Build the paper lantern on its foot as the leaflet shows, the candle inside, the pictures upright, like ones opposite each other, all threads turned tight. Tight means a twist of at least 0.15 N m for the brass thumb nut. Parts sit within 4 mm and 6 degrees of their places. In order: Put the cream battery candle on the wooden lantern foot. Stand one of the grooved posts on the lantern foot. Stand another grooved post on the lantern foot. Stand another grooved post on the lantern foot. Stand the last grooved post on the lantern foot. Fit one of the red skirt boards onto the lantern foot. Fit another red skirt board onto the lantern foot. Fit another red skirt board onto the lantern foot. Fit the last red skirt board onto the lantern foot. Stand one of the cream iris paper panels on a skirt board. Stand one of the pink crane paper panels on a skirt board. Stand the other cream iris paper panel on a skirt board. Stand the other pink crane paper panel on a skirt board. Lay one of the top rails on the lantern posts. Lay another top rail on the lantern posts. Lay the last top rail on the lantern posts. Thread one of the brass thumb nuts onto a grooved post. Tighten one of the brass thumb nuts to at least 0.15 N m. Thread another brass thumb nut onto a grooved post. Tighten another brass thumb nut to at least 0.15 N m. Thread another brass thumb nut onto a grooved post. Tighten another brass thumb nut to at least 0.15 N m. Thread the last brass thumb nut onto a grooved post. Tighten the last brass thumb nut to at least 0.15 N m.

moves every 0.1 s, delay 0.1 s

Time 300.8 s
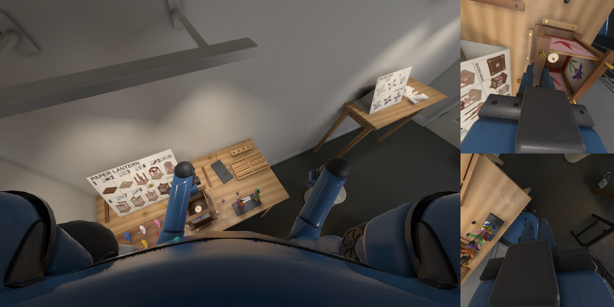C558 R598681318506599509598497478018e556654250 L452697316496600497542499409019e445654240

hold
hold
hold
hold
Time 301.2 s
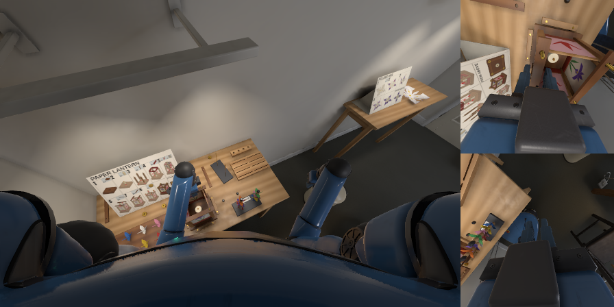C558 R598681318506599509598496478018e556654250 L452698316496600496542498409029e445654240

L500489500
L500478501501499500500
L501476504504495499500
L502481508506490499500
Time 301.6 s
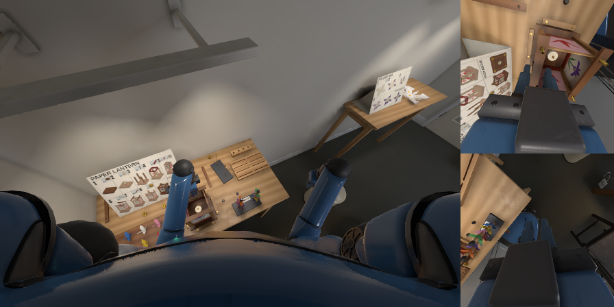C558 R598681318506599509598496478018e556654250 L452690317496600499545501410029e445654241

L502489512505486499500
L503496515502483498500
L503500517500482498500
L503500517500482499500
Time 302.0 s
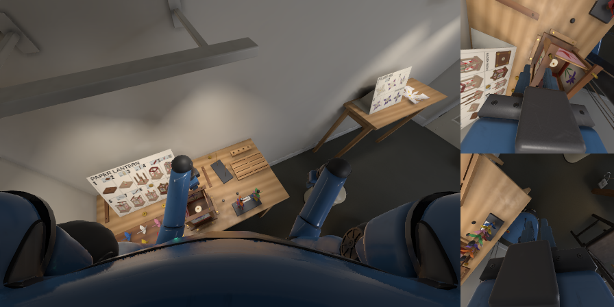C558 R598681318506599509598496478018e556654250 L453688323498600503565503424029e446654246

L503500517500482499500
L503501516499482499500
L503502516498482499500
L503505516498483499500
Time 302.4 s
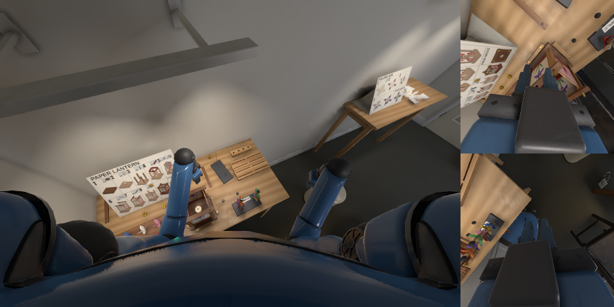C558 R598681318506599509598496478018e556654250 L455688330499600500584501445029e447654254

L503512516498483500500
L503519516498482500500
L503523516499482500500
L502524516500482500500
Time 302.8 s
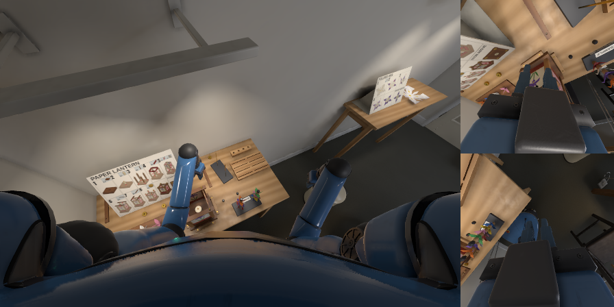C558 R598681318506599509598496478018e556654250 L456696338499600497595500470029e448653261

L503525516501482500500
L503525516501482500500
L503526516501483500500
L503526517502483500500
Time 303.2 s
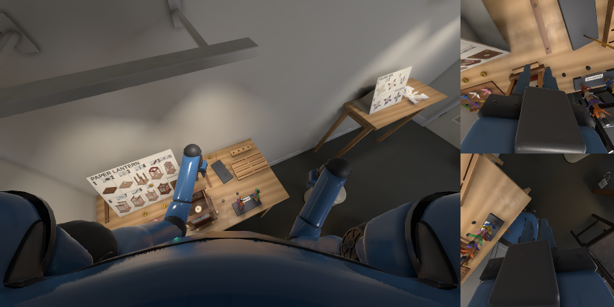C558 R598681318506599509598496478018e556654250 L457708345500600498600500497029e448652267

L503526516501482500500
L502525516501482500500
L502527516501482500500
L503529516501482500500
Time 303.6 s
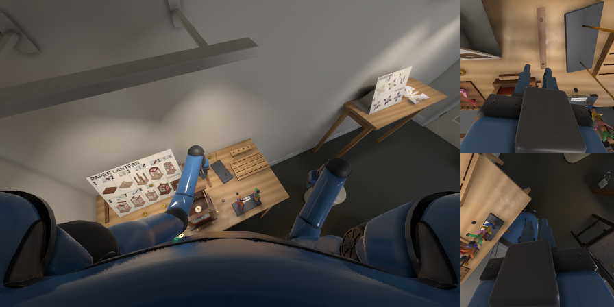C558 R598681318506599509598496478018e556654250 L458720352500600498597501525029e449649274

L503530515502484500500
L502529512501487501500
L501524507501492500500
L500518503501497500500
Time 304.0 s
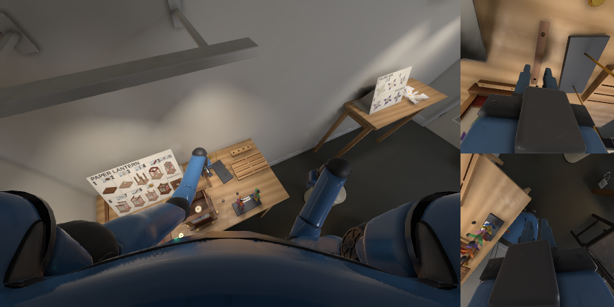C558 R598681318506599509598496478018e556654250 L459732357500600499590501543029e450646283

L500512500
L500506500
L500503500
hold
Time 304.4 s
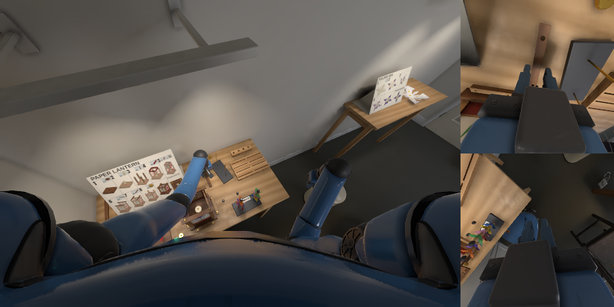C558 R598681318506599509598496478018e556654250 L459736358499600500590501544029e451645285

L500500500
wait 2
L500509499
L500517499500500499500
L500516500
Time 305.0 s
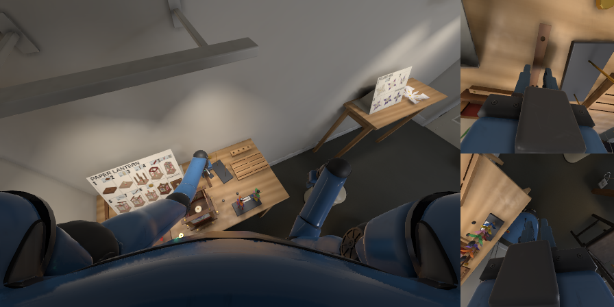C558 R598681318506599509598496478018e556654250 L459739357499600500590501544029e451644287

L500512501
hold
L500501500
hold
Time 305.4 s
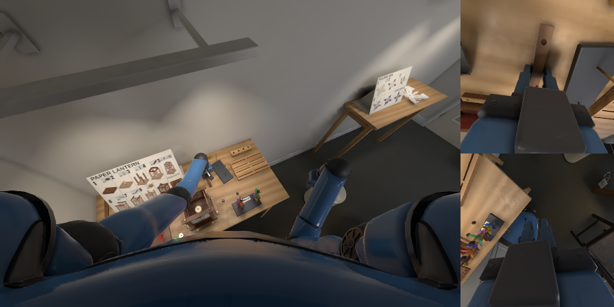C558 R598681318506599509598496478018e556654250 L459743357500600500590500544029e451642290

L500500499500500500471
hold
hold
hold
